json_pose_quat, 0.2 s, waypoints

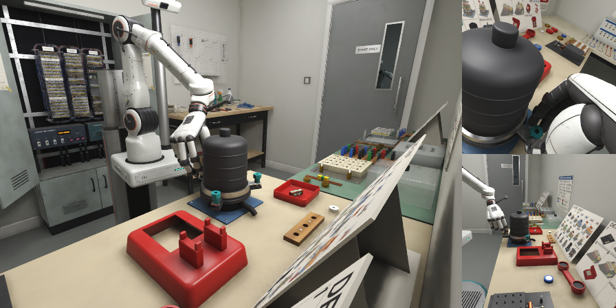R 489 36 88, 22 10 -97, 38 -92 -1, 20, tips 22 45 177, 34 86 179, 9 87 178, -14 57 94, -30 55 84. Base. Camera 1123 -361 361, -74 61 -29, 63 77 1
{"arm": {"position": [0.489, 0.036, 0.088], "rotation": [0.027, -0.974, -0.192, -0.120], "gripper": 0.020, "thumb": [0.022, 0.045, 0.177], "index": [0.034, 0.086, 0.179], "middle": [0.009, 0.087, 0.178], "ring": [-0.014, 0.057, 0.094], "little": [-0.030, 0.055, 0.084]}, "base": [0.000, 0.000, 0.000]}

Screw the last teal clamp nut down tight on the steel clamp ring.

{"arm": {"position": [0.488, 0.036, 0.088], "rotation": [0.037, -0.949, -0.289, -0.121], "gripper": 0.017, "thumb": [0.022, 0.044, 0.177], "index": [0.034, 0.084, 0.178], "middle": [0.009, 0.081, 0.177], "little": [-0.030, 0.055, 0.085]}}
